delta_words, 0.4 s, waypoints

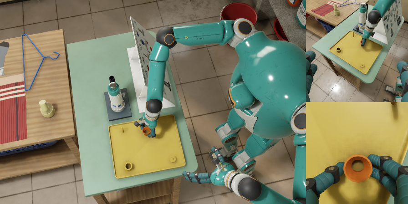R -84 1633 721, -18 98 -9, -49 -1 87, 33, tips 0 -25 145, 12 25 147, -12 25 146. L 134 1276 433, -57 59 57, 73 4 69, 126, tips 0 75 145, 12 -74 147, -12 -74 147. Base. Camera 1660, -3 88 48, 100 3 0

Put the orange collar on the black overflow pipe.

R left 1 up 10 away 1 close 19t500504500i500497500m500496500 L right 0 B500500500
